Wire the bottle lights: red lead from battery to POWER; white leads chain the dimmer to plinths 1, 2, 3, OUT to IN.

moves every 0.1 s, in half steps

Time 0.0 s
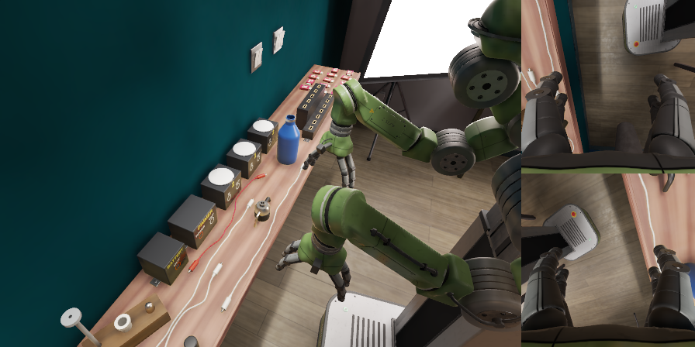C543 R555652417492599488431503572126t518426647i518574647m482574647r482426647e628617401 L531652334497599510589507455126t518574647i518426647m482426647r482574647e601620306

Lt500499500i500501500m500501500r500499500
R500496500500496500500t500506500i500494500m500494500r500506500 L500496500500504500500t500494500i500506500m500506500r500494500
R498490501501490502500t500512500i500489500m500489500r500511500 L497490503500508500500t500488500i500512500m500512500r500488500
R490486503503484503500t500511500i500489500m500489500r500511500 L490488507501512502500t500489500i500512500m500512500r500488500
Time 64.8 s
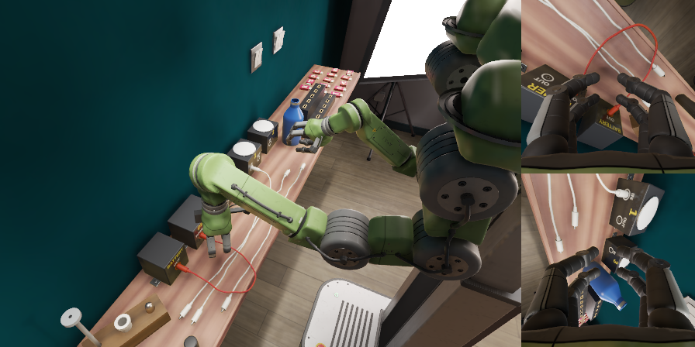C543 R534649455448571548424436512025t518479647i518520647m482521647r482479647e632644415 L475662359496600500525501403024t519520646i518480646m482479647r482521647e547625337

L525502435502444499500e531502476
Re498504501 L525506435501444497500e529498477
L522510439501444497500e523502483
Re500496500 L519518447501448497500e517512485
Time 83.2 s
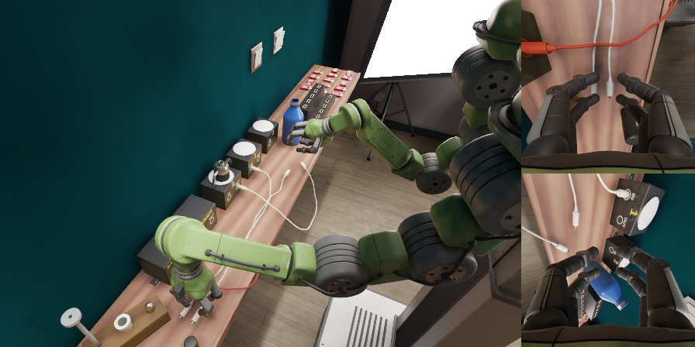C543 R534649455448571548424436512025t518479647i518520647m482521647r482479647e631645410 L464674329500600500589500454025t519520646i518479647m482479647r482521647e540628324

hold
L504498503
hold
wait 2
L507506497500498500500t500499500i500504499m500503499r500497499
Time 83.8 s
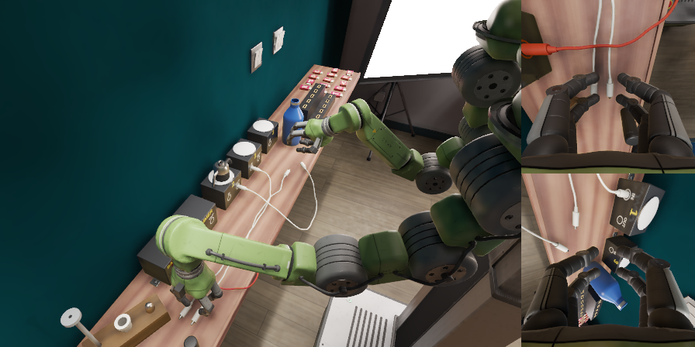C543 R534649455448571548424436512025t518479647i518520647m482521647r482479647e631645410 L465674329500600500589500454025t519520646i518479647m482479647r482521647e540628324

L511516495t500494498i500511497m500510497r500490497
L509526496500498500500t500498500i500504499m500503499r500496499
L507530497t500493498i500510497m500509497r500490497
L504528498t500502502i500495502m500496502r500504502
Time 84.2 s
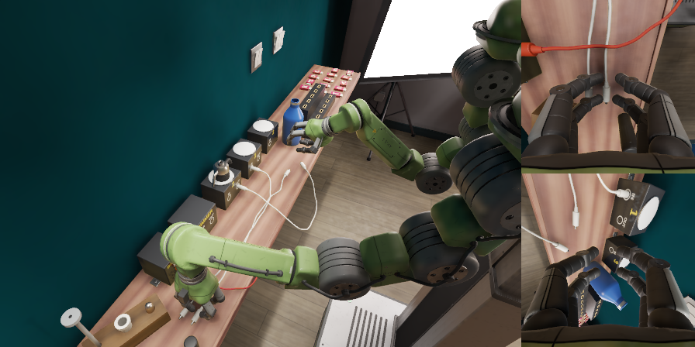C543 R534649455448571548424436512025t518479647i518520647m482521647r482479647e631645410 L466680328500600500589500455014t519516646i518487645m482485645r482514645e542630324

L502526499t500500501i500499502m500499502r500501502
L502520499t500501501i500499501m500499501r500501501
L504516500t500495498i500508497m500507498r500493497
L504512500t500493498i500510497m500509497r500490497
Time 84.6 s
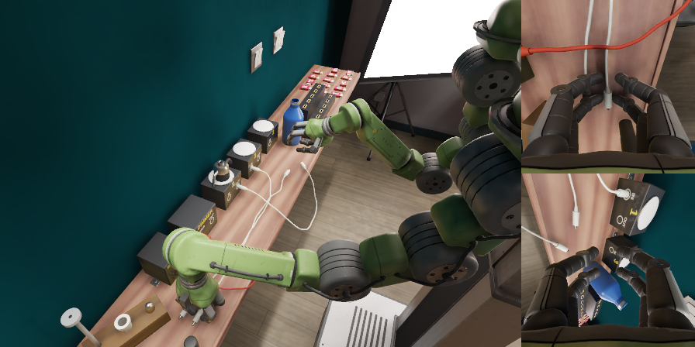C543 R534649455448571548424436512025t518479647i518520647m482521647r482479647e631645410 L466683328500600500589500455013t519516646i518487646m482486646r482514646e542632324

Lt500493498i500510497m500509497r500491497
Lt500494498i500507497m500509497r500491497
Lt500495498i500507497m500511496r500488496
Lt500495498i500508496m500512495r500487495
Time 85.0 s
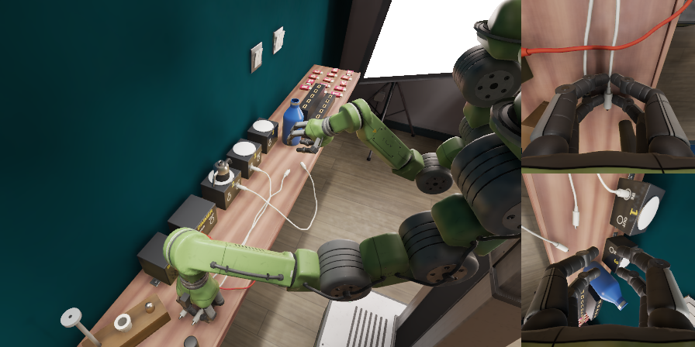C543 R534649455448571548424436512025t518479647i518520647m482521647r482479647e631645410 L466683328499600499590500456000t519510644i518494644m482488645r482513645e542632324

Lt500494498i500509496m500513495r500485495
L504508498i500510495m500515494r500484494
Lt500493498i500511495m500516494r500483494
Lt500492497i500513494m500517493r500482493
Lt500491496i500514493m500519492r500480492
Lt500490495i500516492m500520491r500479491
L505508497t500489495i500517491m500521490r500477490
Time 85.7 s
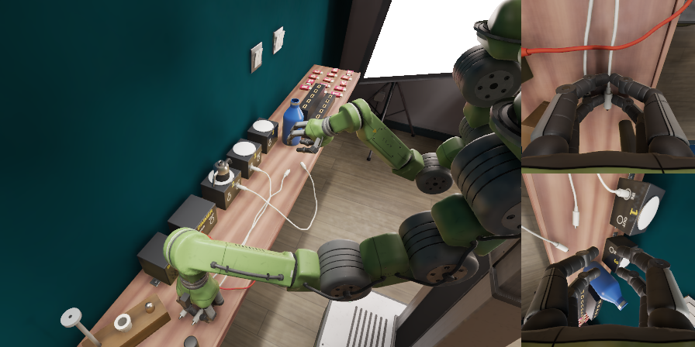C543 R534649455448571548424436512025t518479647i518520647m482521647r482479647e631645410 L466683328499600499590500455000t519508644i518494644m482488645r482512645e542632324

L514502493t500488494i500518490m500523489r500476489
L525496488
L522494490t500493497i500512494m500517493r500483493
Lt500503501i500498500m500504499r500497499
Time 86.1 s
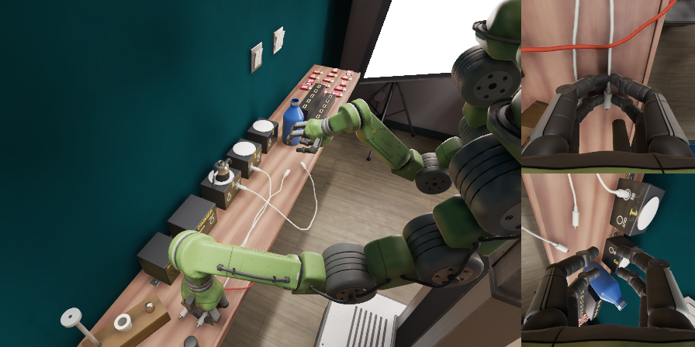C543 R534649455448571548424436512025t518479647i518520647m482521647r482479647e631645410 L469683326500600500589500455000t519508644i518494644m482488645r482512645e545633323

Lt500510502i500489502m500495501r500506501
Lt500511502i500487502m500493501r500507501
Li500488503m500493501r500507501
Lt500503501i500494502m500496501r500504501
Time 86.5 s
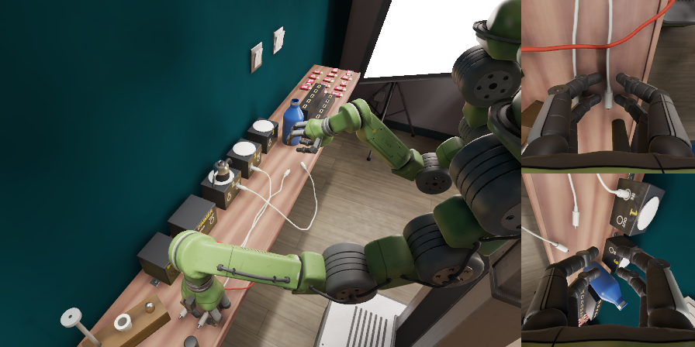C543 R534649455448571548424436512025t518479647i518520647m482521647r482479647e631645410 L469683326500600500589500455021t519519646i518482646m482481646r482518647e545633323

L503498501i500498500m500499500r500501500
Lt500501500i500498500m500499500r500502500
L503494501i500497500m500499500r500501500
L502490499i500498500
Lt500501500
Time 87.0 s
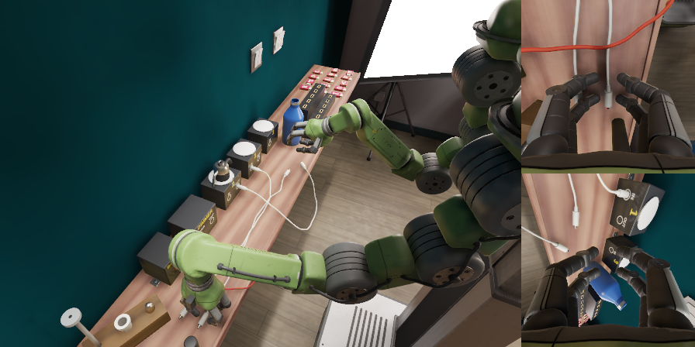C543 R534649455448571548424436512025t518479647i518520647m482521647r482479647e631645410 L469682327500600500589500455025t519520647i518479647m482480647r482520647e545633323

hold
hold
L503504501t500498499i500503499m500503499r500497499
L503510501t500493498i500510497m500510497r500490497
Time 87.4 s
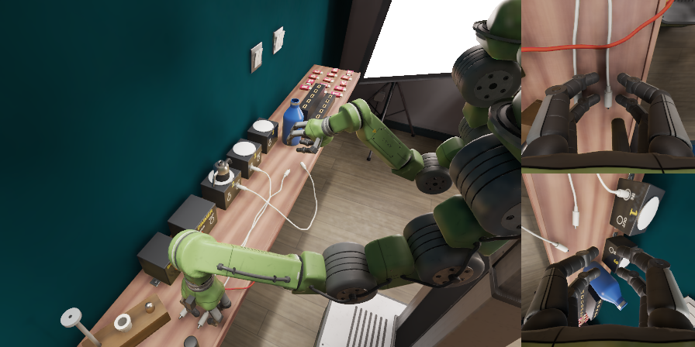C543 R534649455448571548424436512025t518479647i518520647m482521647r482479647e631645410 L469683326500600500589500455023t519519646i518480646m482481646r482519646e545633323

L503512501t500495500i500505500m500505500r500495500
L503510501i500503501
L503510501t500493498i500509497m500510497r500490497
Lt500483492i500524488m500524487r500476487
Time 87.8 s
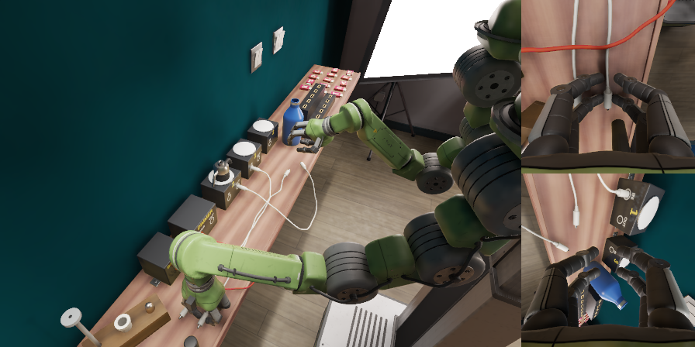C543 R535649455448571548424436512025t518479647i518520647m482521647r482479647e631645410 L469683326500600500589500455007t519513645i518489644m482487645r482513645e545633323

Lt500476486i500533479m500534478r500466478
Lt500480489i500528483m500535479r500465479
Lt500483491i500524485
hold
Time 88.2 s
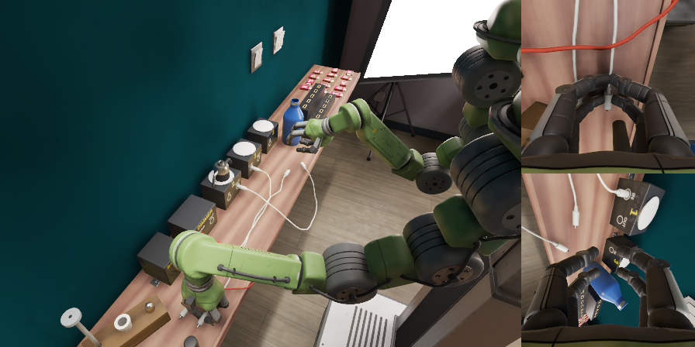C543 R534649455448571548424436512025t518479647i518520647m482521647r482479647e631645410 L469684327499600499589500455000t519506642i518496642m482489644r482511644e545633323

hold
Lt500482490i500525484
L508498498
L514480496502498499500
L533466491500492500500m500535479r500465479
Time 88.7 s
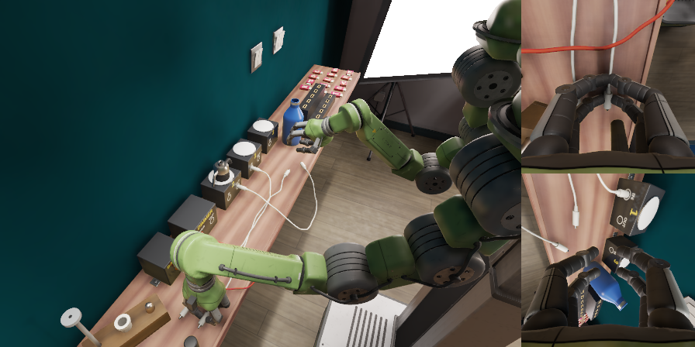C543 R534650455448571548424436512025t518479647i518520647m482521647r482479647e631645410 L470682326500600500590500456000t519506643i518496642m482489645r482511644e546633323

L560462482500488500500i500526484
L590472479500488500500i500526483
L609484482499490498500t500482489m500536478
L615494499499502498500t500481489i500526483r500464478
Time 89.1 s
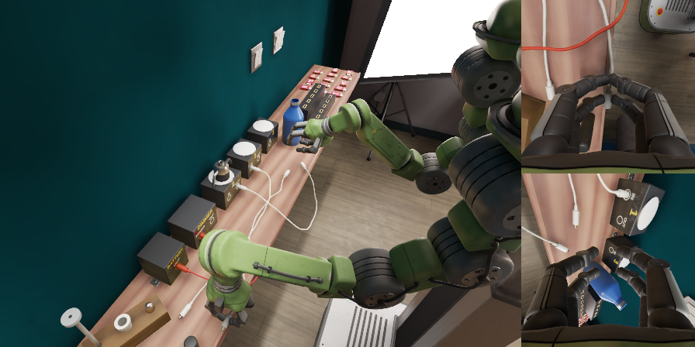C543 R534649455448571548424436512025t518479647i518520647m482521647r482479647e631645410 L487676322499600500593501463000t519506643i518496642m482489645r482511645e562636322

L607498529499522498500
L589498557499538498500
L565496580501550497500
L547496589501554497500m500536477
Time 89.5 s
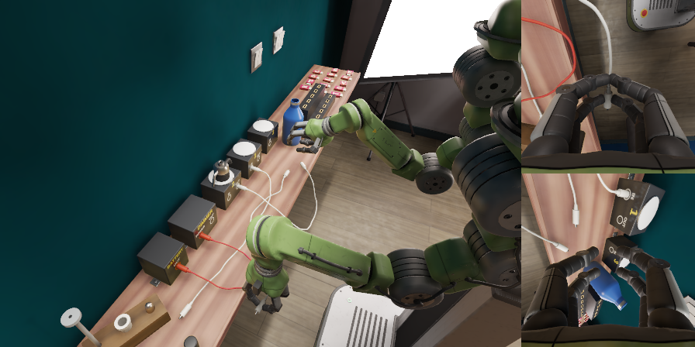C543 R534649455448571548424436512025t518479647i518520647m482521647r482479647e631645411 L506676333498600500581501442000t519506643i518496642m482489645r482511645e579637323

L538496590501556497500i500527483
L536496589501558497500
L538496584501556497500
L540492580502556499500
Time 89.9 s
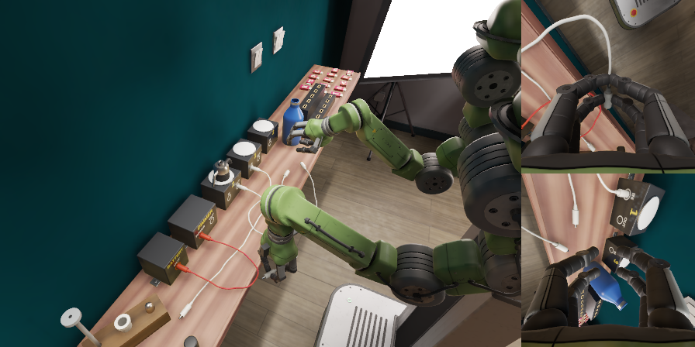C543 R534649455448571548424436512025t518479647i518520647m482521647r482479647e631645411 L513675352500600499550500414000t519506643i518496642m482489645r482511645e581636324

L543492577502556499500
L541492573502556499500
L539492572502554499500
L531492574502554499500
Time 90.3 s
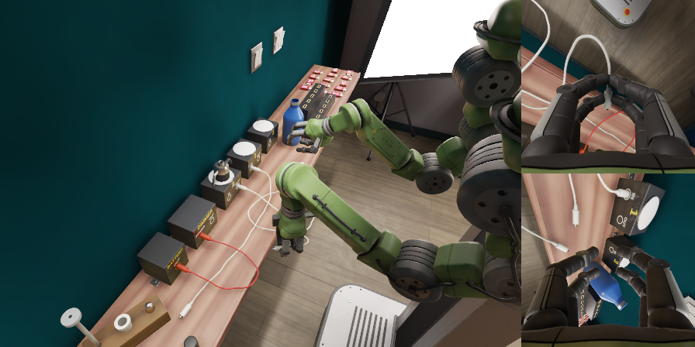C543 R534649455448571548424436512025t518479647i518520647m482521647r482479647e631645410 L522673369500600500511500401000t519507643i518496642m482489645r482511645e582634326

L519492577502556499500
L493494583502554499500
L464496588502548499500
L442498587503538501500
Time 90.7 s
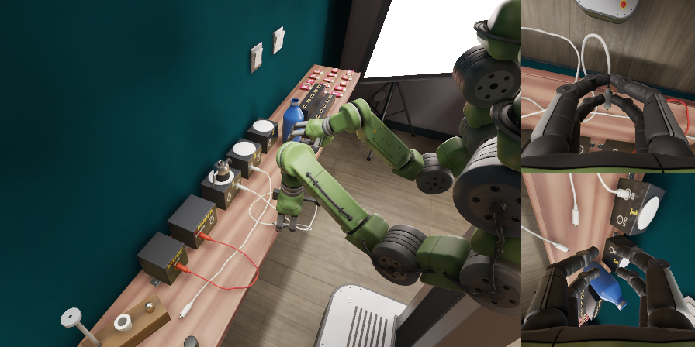C543 R534649455448571548424436512025t518479647i518520647m482521647r482479647e631645410 L521672387500600500471500404000t519507643i518496642m482489645r482511645e573631335

L428502576503528501500
L426506559503518501500
L432508543501510502500
L444508531
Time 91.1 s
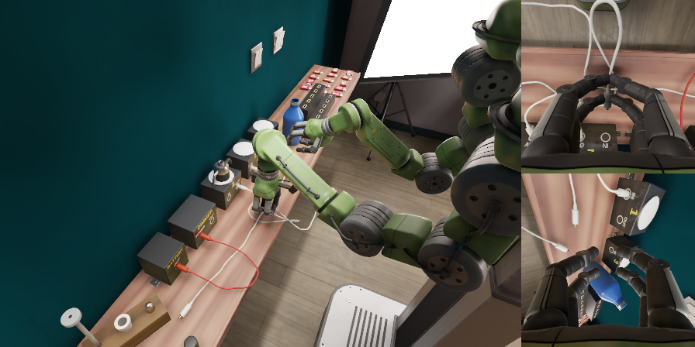C543 R534650456448571548424436512025t518479647i518520647m482521647r482479647e631645410 L506674401501600499456500410000t519507643i518496642m482489645r482511645e560628349

L457508521504500503500
L471506509504500503500
L487502502
L497500499
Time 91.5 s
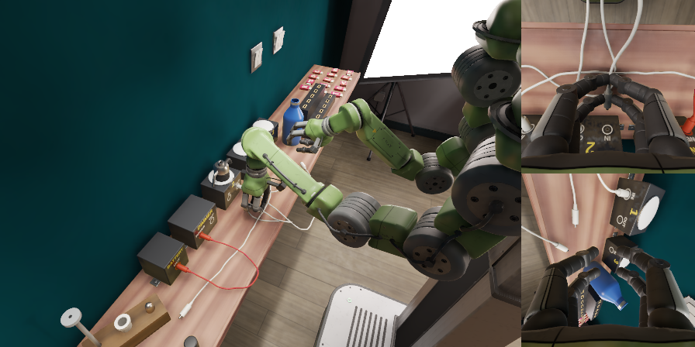C543 R534649456448571548424436512025t518479647i518520647m482521647r482479647e631645410 L499675404500600500456500410000t519507643i518496642m482489645r482511645e555627352

hold
hold
hold
hold
L500500496
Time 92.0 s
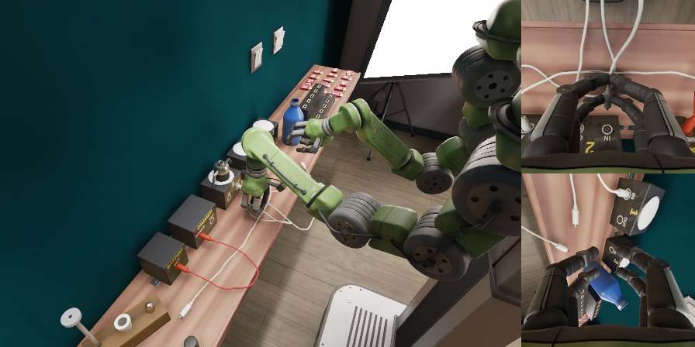C543 R534649456448571548424436512025t518479647i518520647m482521647r482479647e631645410 L499675404500600501456500410000t519507643i518496642m482489645r482511645e555627352

hold
hold
hold
L495498503501498502500
L486496509502496504500
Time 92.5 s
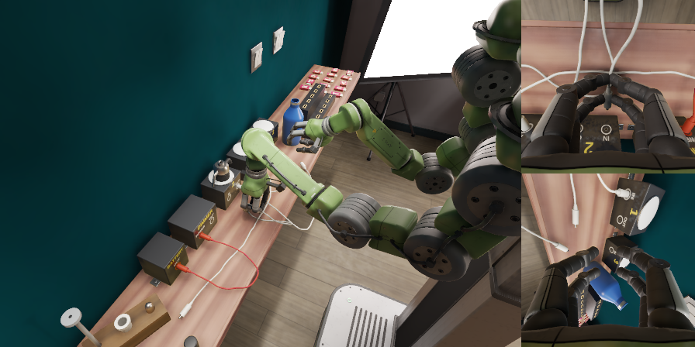C543 R534649455448571548424436512025t518479647i518520647m482521647r482479647e631645410 L498676404499600501456500410000t519507643i518496642m482489645r482511645e555627352

L476496514
L468496517502498504500
L467496518502498504500
L469498515
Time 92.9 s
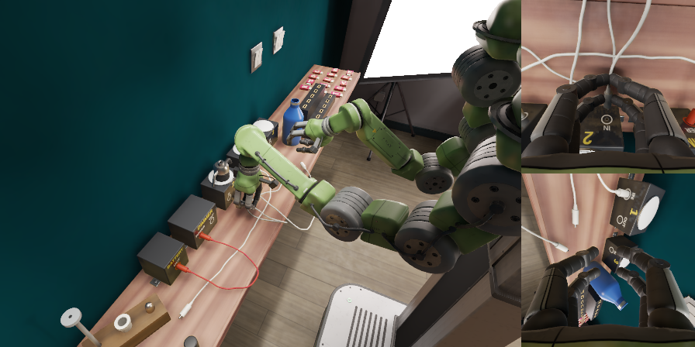C543 R534649456448571548424436512025t518479647i518520647m482521647r482479647e631645410 L492675408497600501458500409000t519507643i518496642m482489645r482511645e550625356

L477498511
L482498509
L483496506
L483496506
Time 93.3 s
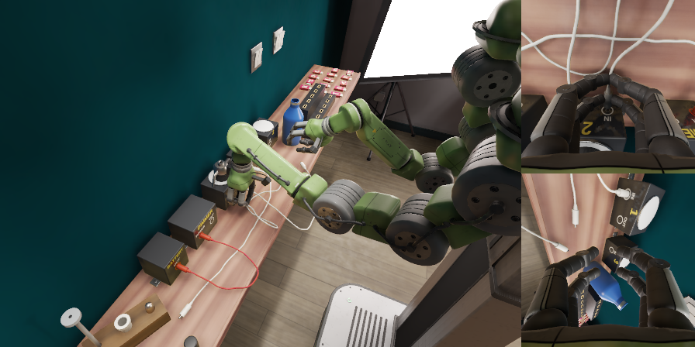C543 R534649456448571548424436512025t518479647i518520647m482521647r482479647e631645410 L487675410497600501458500409000t519507643i518496642m482489645r482511645e546622358

L489496505
hold
hold
L494496501501500502500
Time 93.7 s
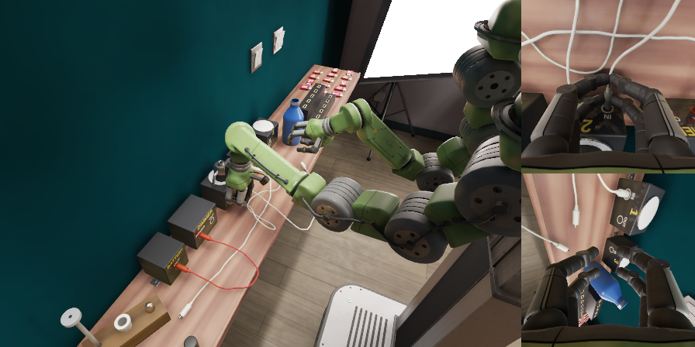C543 R535649455448571548424436512025t518479647i518520647m482521647r482479647e631645410 L487675411497600501458500409000t519507643i518496642m482489645r482512645e545622359

hold
hold
L491496504
L486496507
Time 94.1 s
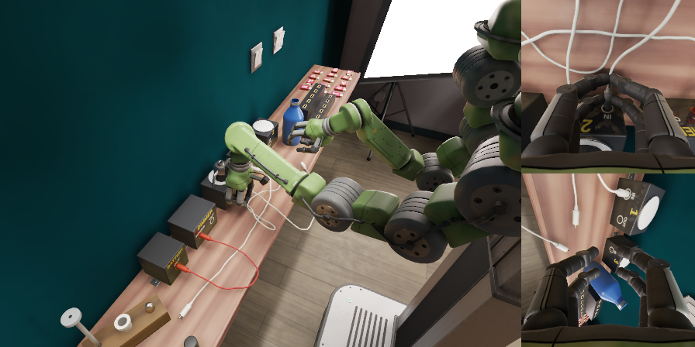C543 R534649455448571548424436512025t518479647i518520647m482521647r482479647e631645410 L486675411497600502459500409000t519507643i518496642m482489645r482512645e545621359

L483494506
L483494506r500463477
hold
hold
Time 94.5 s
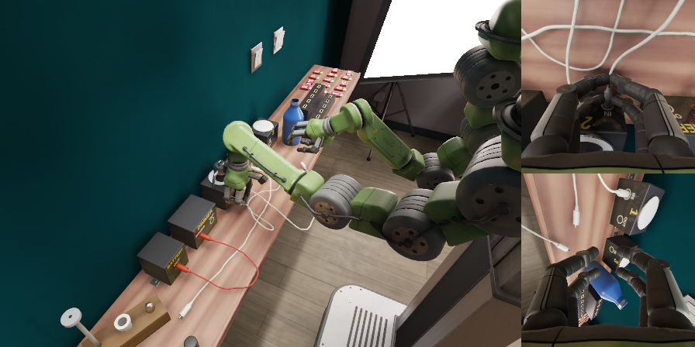C543 R535649455448571548424436512025t518479647i518520647m482521647r482479647e631645410 L485675411497600501459500409000t519507643i518496642m482489645r482512645e544620360

hold
hold
L496496500
L499498498
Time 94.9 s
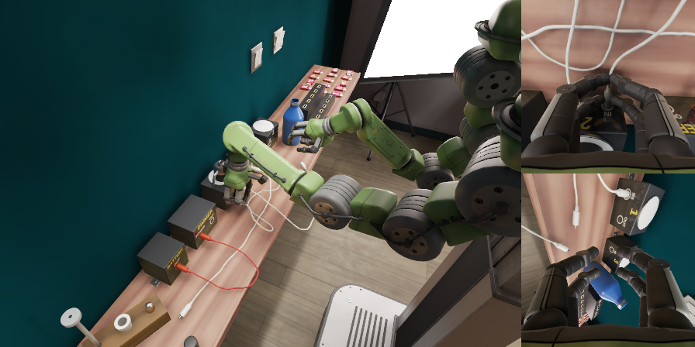C543 R535649455448571548424436512025t518479647i518520647m482521647r482479647e631645410 L485675411497600502458500409000t519507643i518496642m482489645r482511645e544621360

L504498498
L505498497501500502500
hold
hold
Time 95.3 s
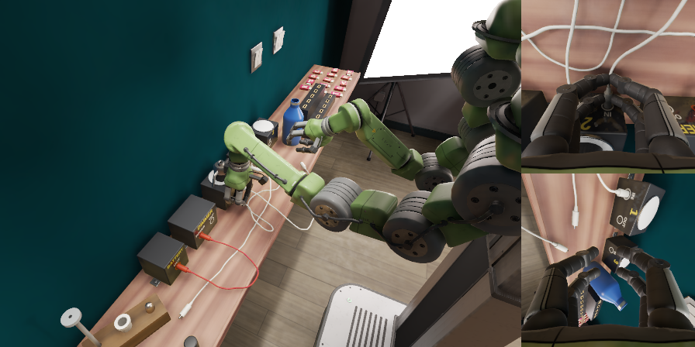C543 R534650456448571548424436512025t518479647i518520647m482521647r482479647e631645410 L485675411496600502459500409000t519507643i518496642m482489645r482512645e545622359

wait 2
Lt500483490i500523485m500533480r500467480
L499498498t500495497i500509495m500517491r500482491
Lt500509502i500490503m500498500r500501500
Lt500514503i500483504m500491501r500509501
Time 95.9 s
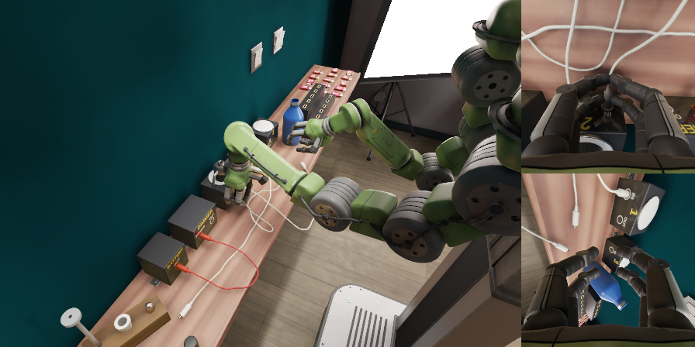C543 R534649456448571548424436512025t518479647i518520647m482521647r482479647e631645410 L485675411496600502459500409000t519508643i518496643m482488646r482512646e545622359

L502496499t500515503i500481504m500490501r500510501
L502496499t500508502i500488503m500491501r500509501
L502490499t500502501i500496501m500496501r500503501
L501484497500498500500m500499500
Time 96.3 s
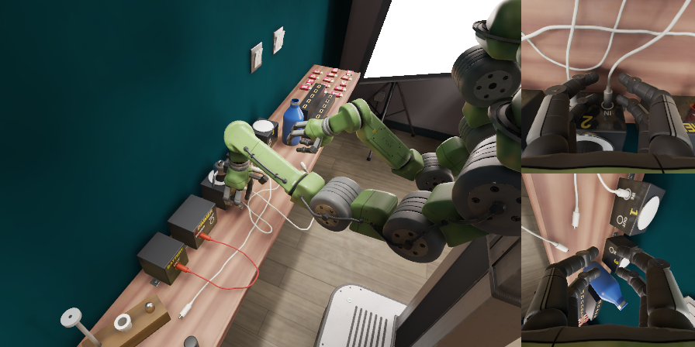C543 R534649456448571548424436512025t518479647i518520647m482521647r482479647e631645410 L485674411496600502459500409027t519521647i518479647m482478647r482522647e545621359

L503474492501492502500t500499500m500501500r500499500
L504466485501484506500
L501462471502474514500
L501464455503468521500
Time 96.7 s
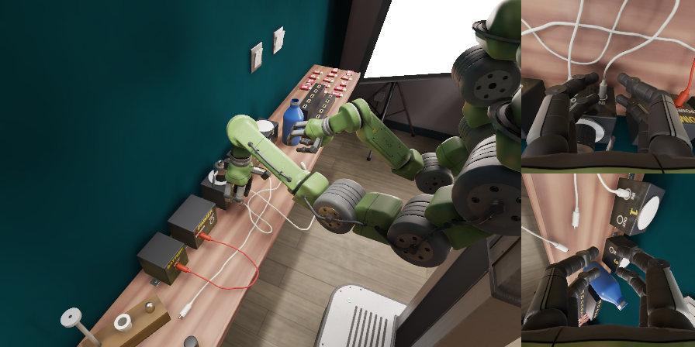C543 R534649456448571547424436512025t518479647i518520647m482521647r482479647e631645410 L485668408491600502469499405026t519521647i518479647m482479647r482521647e548622357

L498470435505464529500
L494476421507462534500
L490484409510462535500
L486490400514462533500
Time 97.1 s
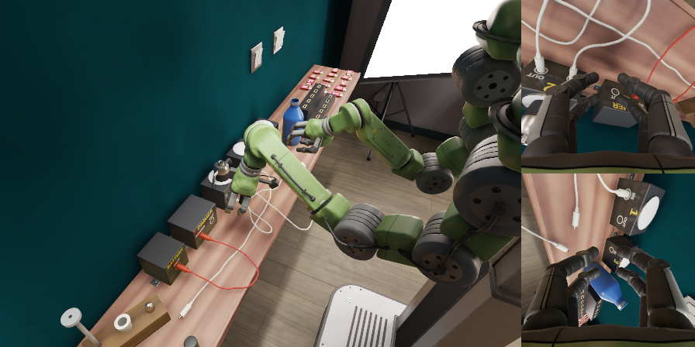C543 R534649456448571547424436512025t518479647i518520647m482521647r482479647e631645410 L483662392467594503497502400026t519521647i518479647m482479647r482521647e559632345

L479494395516462528500
L473498391517460521500
L466500392517460507500
L462502392517462494500
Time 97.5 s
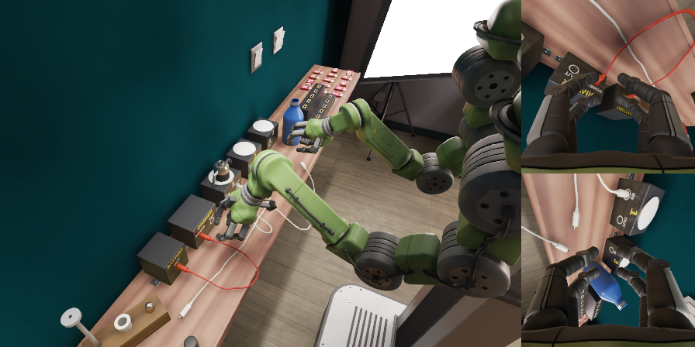C543 R534649455448571547424436512025t518479647i518520647m482521647r482479647e631645410 L477661369453588502525516404026t519521647i518479647m482479647r482521647e567639333

L457504396516462482500
L453506401514462473500
L453508411512462465500
L456512421509462463500
